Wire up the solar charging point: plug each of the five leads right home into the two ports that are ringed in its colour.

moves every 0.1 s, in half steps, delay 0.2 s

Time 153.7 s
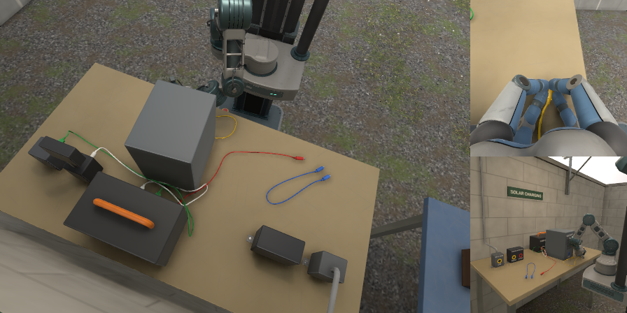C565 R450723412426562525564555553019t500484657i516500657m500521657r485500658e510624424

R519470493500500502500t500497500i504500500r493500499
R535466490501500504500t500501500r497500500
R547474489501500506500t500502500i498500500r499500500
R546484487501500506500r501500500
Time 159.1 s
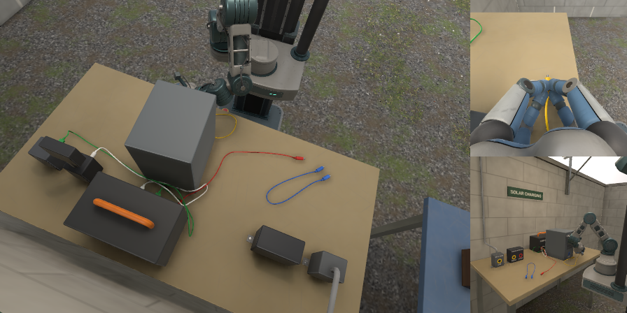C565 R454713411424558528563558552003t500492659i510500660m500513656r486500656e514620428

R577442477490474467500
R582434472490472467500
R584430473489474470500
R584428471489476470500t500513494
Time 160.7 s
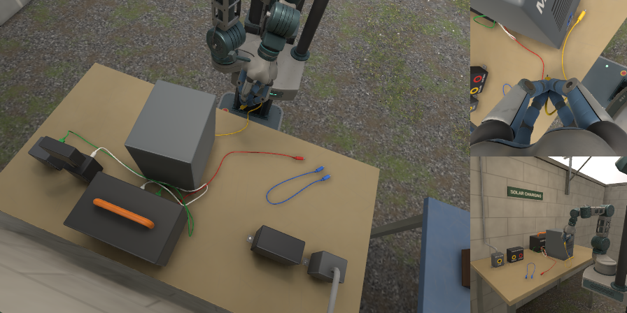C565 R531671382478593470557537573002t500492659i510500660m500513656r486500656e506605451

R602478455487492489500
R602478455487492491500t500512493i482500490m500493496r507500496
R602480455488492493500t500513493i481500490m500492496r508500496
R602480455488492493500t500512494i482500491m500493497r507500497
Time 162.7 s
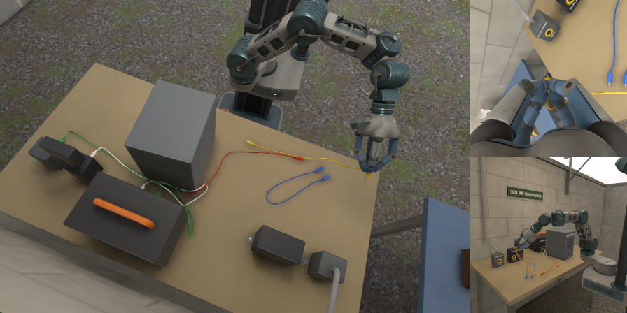C565 R614675320504567426538567563002t500492660i510500661m500513656r486500656e561621411

R465582424482490511500
R467582424482490513500
R467582422483488516500
R462580421482488519500
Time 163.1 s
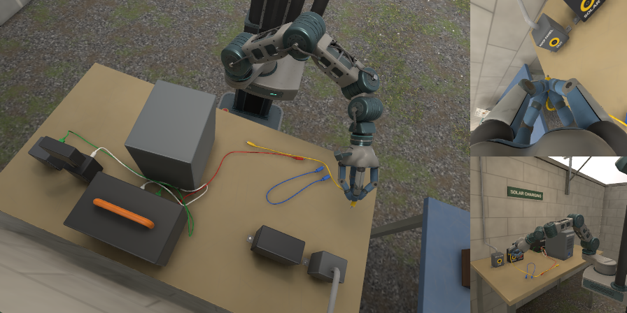C565 R608692303504558419528577557002t500492660i510500661m500513656r486500656e562629403

R465576422480488521500
R469566431483490523500e510564454
R474554445487490522500
R480540460490492517500
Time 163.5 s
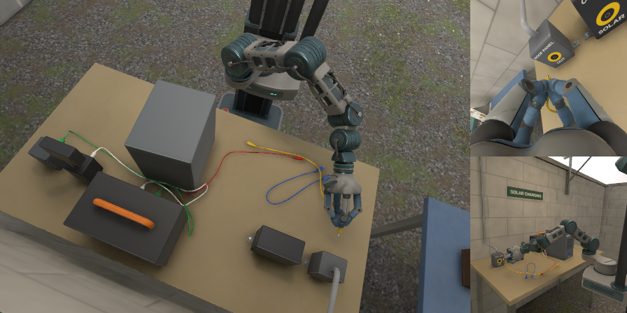C565 R602706288503549413512586549002t500492660i510500661m500513656r486500656e565642392

R485526473493496512500
R491514488496498507500
hold
R498500500
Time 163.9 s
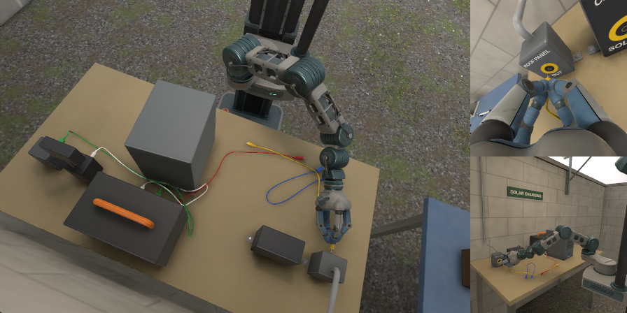C565 R599714280502544410500590544002t500492660i510500661m500513656r486500656e566648387

hold
hold
R498500499498502500500
R497500497496502501500
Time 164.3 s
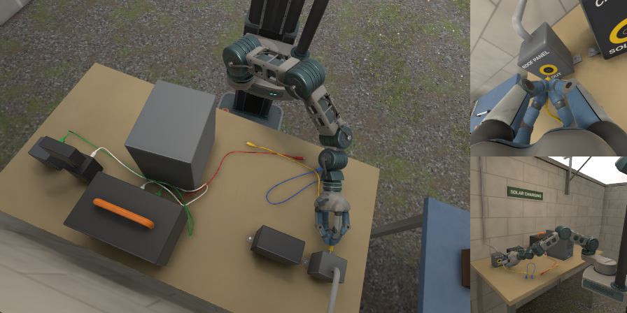C565 R598714280502543410500590543002t500492660i510500661m500513656r486500656e566648387

R497500497494502501500
R495498495494504501500
R497498497494504501500
R499500496494504501500
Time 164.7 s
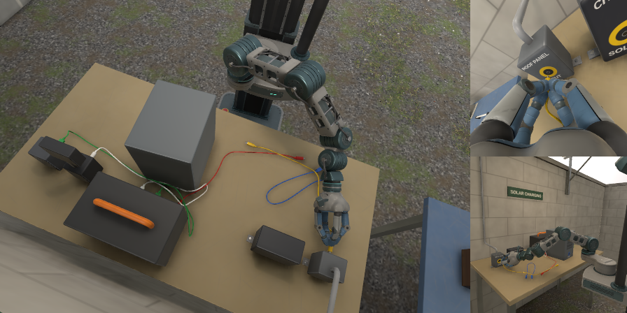C565 R598714279499540408500592540002t500492660i510500661m500513656r486500656e567650387

R497500497
R497500495
R496498493
R499500494
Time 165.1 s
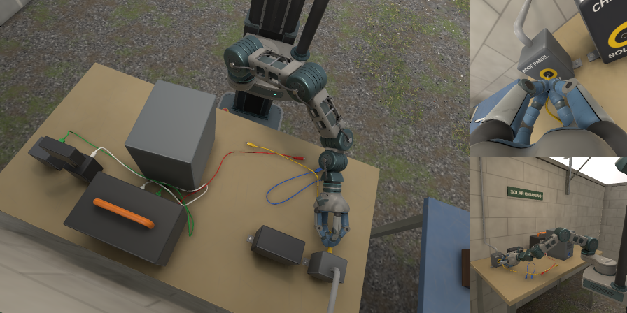C565 R597714278498538407500593538002t500492660i510500661m500513656r486500656e568651386

hold
Rt500510495i485500492m500496498r505500498
hold
hold
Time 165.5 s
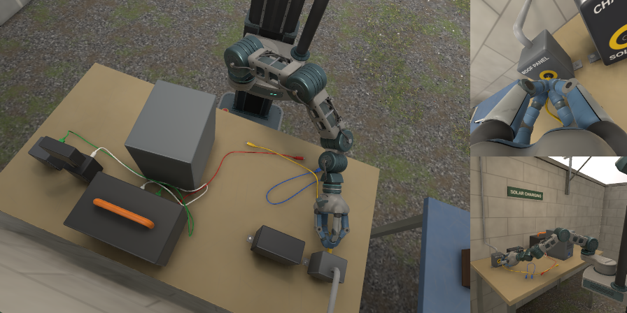C565 R597714277498538407500593538002t500492660i510500661m500513656r486500656e568652386

Rt500512494i483500491m500494497r507500497
Ri482500490m500493496r508500496
Rt500513493i481500489m500492496r509500495
Rt500514492i479500488m500490495r510500495
Rt500515492i478500488m500489495r511500495
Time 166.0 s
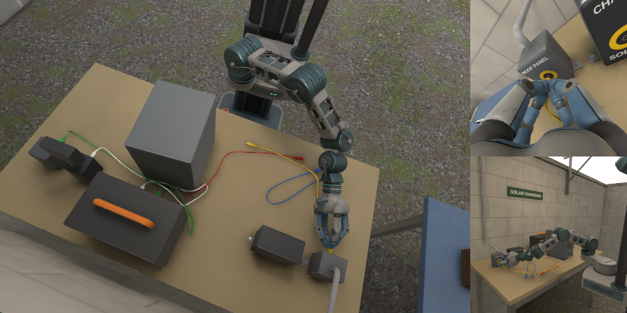C565 R597714277498538407500593538002t500492660i510500661m500513655r486500656e568651386

Rt500511494i483500491m500494497r506500497
R499500496t500510495i485500492m500496498r505500498
R496498493
R493498489
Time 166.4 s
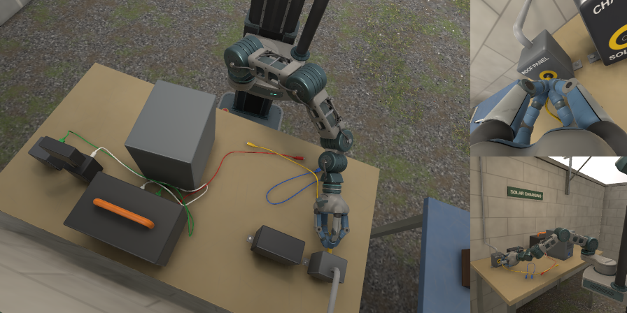C565 R597714277498538407500593538002t500492660i510500661m500513656r485500656e568652386

R493500487
R492500485m500495498
R490500484i484500492
R487498482
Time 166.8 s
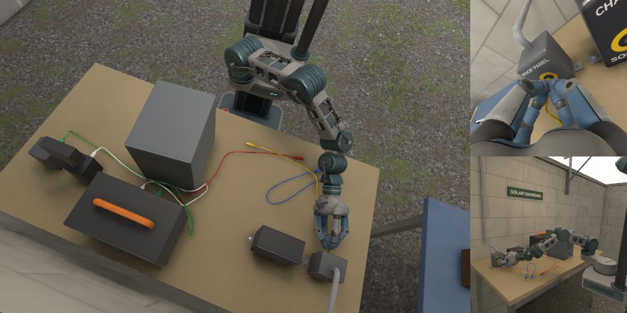C565 R597714276498538408500593538003t500492660i511500661m500514656r486500656e568652385

Ri485500492
R493500489
Ri484500492
R493500489498502500500
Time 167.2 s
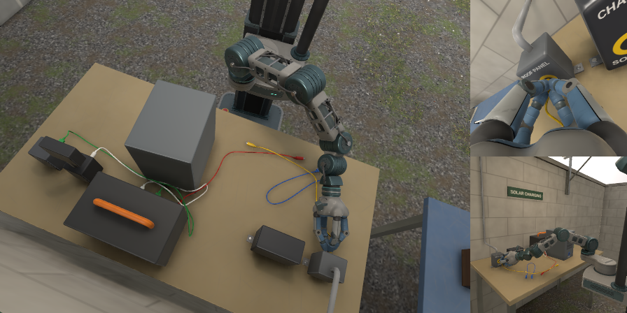C565 R596714275498538408499593538003t500492660i511500661m500514656r486500656e567652384

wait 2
R496500493i485500492
R499500494t500505496i491500494m500498499r502500499
R499500496t500495498i502500496m500503501r497500501
Rt500486500i509500497m500506502r494500502
R497500497t500489499i509500498m500507502r494500502
R498498500m500507501r494500501
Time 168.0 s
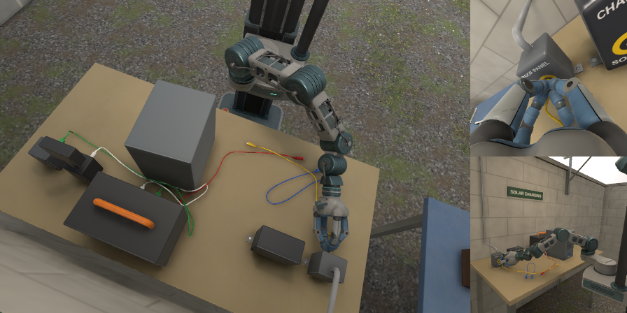C565 R596713275497538407500593538007t500489658i512500659m500515656r485500656e568652384

R497494505m500505501r495500501
R494490510m500502500
R489482515m500499500r500500501
R483476523502502501500t500498500i502500500m500501500r499500500
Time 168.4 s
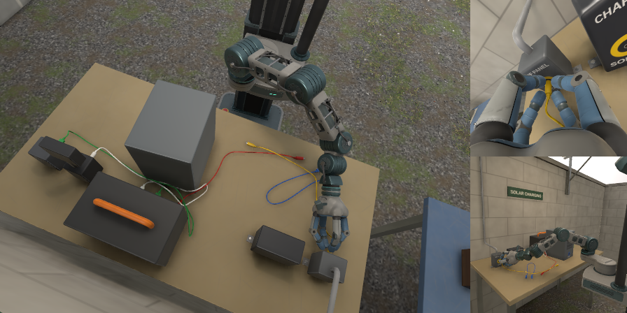C565 R595712275497537407500593537023t500480658i520500658m500522658r478500658e567650385

R480472544511514502500m500501500r500500499
R473474566521526501500m500501500
R467478584527536500500e511462538
R456484591529542499500
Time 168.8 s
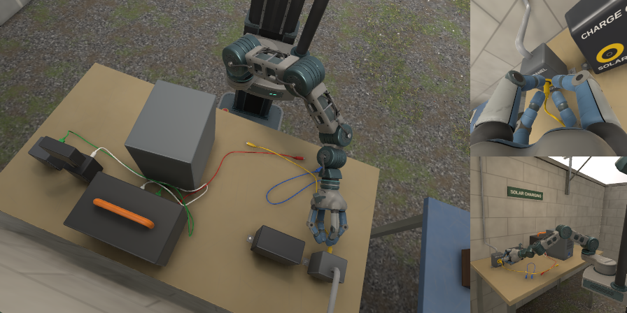C565 R590707285489544411503590544025t500478658i522500658m500522658r478500657e566642391

R450488592530544503500
R450490590531546507500
R449494588531546509500r500500501
R447496585530544513500
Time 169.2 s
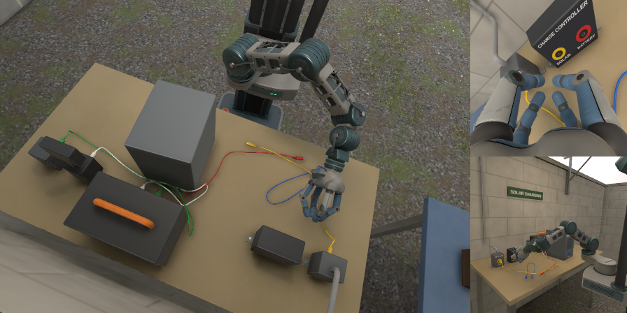C565 R579704305463560429517579558026t500478658i522500658m500522658r478500657e569636397

R444500582529544516500
R446502581527544518500e548488478
R448508583525544519500e554482475
R452510584525546517500e551488473
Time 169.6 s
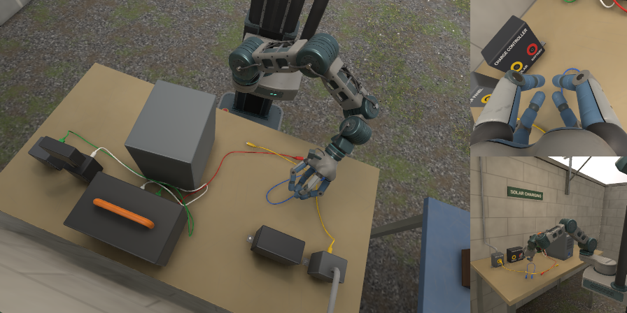C565 R567704323439567458530569566026t500478658i522500658m500522658r478500658e575633395

R453514586522548515500e547496472
R456520589522550513500e540502472
R461524592519550510500e527500477
R465528591515550504500e511496479
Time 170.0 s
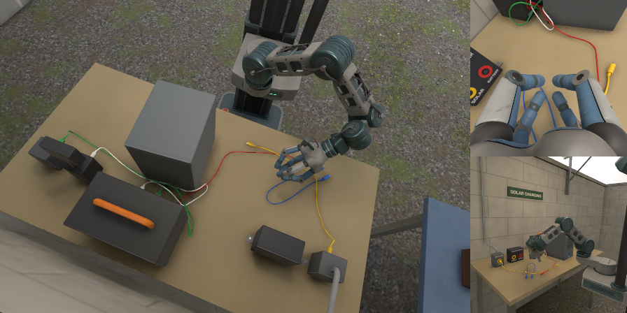C565 R556707342423564492545562564026t500478658i522500658m500522658r478500658e584631390

R471528583515544501500e498494484
R478524569512538497500e487490489
R486518551507528496500
R490512535505520497500
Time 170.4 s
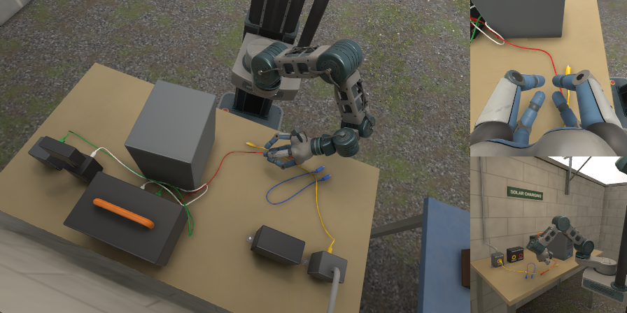C565 R550712360425562523563557553026t500478658i522500658m500522658r478500658e584629387

R494508518
hold
R500500502
hold
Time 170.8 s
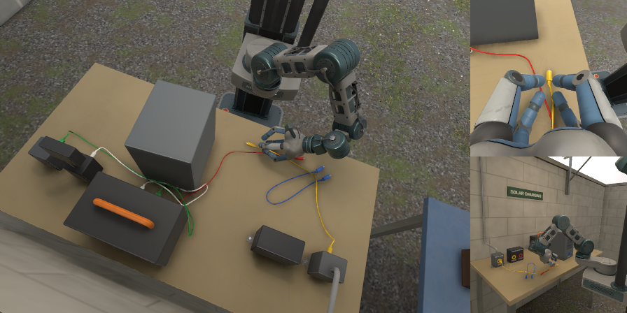C565 R549714365428562531568555548026t500478658i522500658m500522658r478500658e582628387

hold
R489508505
R478516510
R466520512498500499500
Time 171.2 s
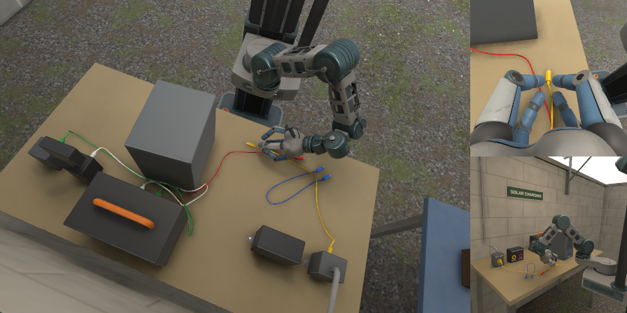C565 R549715366428562531568555548026t500478658i522500658m500522658r478500658e581628387

R466522514
R470522513500500498500
R480522509
R489520505
